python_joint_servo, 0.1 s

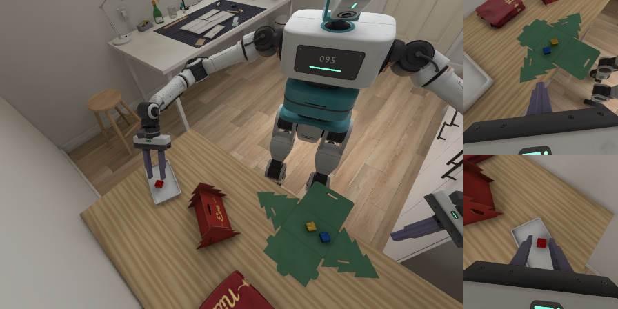R joints 45 63 -38 71 -101 62 -19, 601 -498 67, 52 15 -84, 27 -96 -1, 44. L joints 42 62 -33 90 -88 79 -46, 520 328 103, 25 -47 -85, -88 -47 1, 0. Torso joints 350. Base. Camera 879 31 775, -54 -32 -78, -42 90 -9
right.servo_j([0.777, 1.094, -0.656, 1.242, -1.760, 1.087, -0.334])
right.gripper.move(0.044)
left.servo_j([0.732, 1.081, -0.583, 1.573, -1.530, 1.380, -0.804])
left.gripper.move(0.000)
torso.move(0.350)
base.move(0.000, 0.000, 0.000)

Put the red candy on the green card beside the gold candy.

right.servo_j([0.773, 1.088, -0.656, 1.218, -1.759, 1.075, -0.354])
